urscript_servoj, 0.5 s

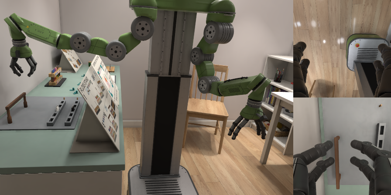R joints 93 48 41 21 116 136 -59, 0 -798 209, -21 -2 -98, -3 100 -2, 31, tips 18 -24 147, 18 24 146, -18 24 147, -18 -23 147. L joints 20 -36 56 93 61 -149 131, 351 294 23, 0 0 -100, 0 -100 0, 126, tips 18 74 147, 18 -74 147, -18 -74 147, -18 74 147. Torso joints 683. Base. Camera 1199 -318 502, -93 14 -33, 12 99 6
servoj([1.6174, 0.8314, 0.7148, 0.3662, 2.0245, 2.3814, -1.0372]) # right
rq_move(192) # right
set_thumb([0.018, -0.024, 0.147]) # right
set_index([0.018, 0.024, 0.146]) # right
set_middle([-0.018, 0.024, 0.147]) # right
set_ring([-0.018, -0.023, 0.147]) # right
servoj([0.3462, -0.6301, 0.9815, 1.6220, 1.0615, -2.5973, 2.2856]) # left
rq_move(0) # left
set_thumb([0.018, 0.074, 0.147]) # left
set_index([0.018, -0.074, 0.147]) # left
set_middle([-0.018, -0.074, 0.147]) # left
set_ring([-0.018, 0.074, 0.147]) # left
set_torso([0.683])
set_base([0.000, 0.000, 0.0000])

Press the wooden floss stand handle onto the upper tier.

servoj([1.5878, 0.8766, 0.5224, 0.4324, 2.1913, 2.2838, -0.9006]) # right
rq_move(191) # right
set_ring([-0.018, -0.024, 0.147]) # right
set_base([0.000, 0.000, 0.0003])
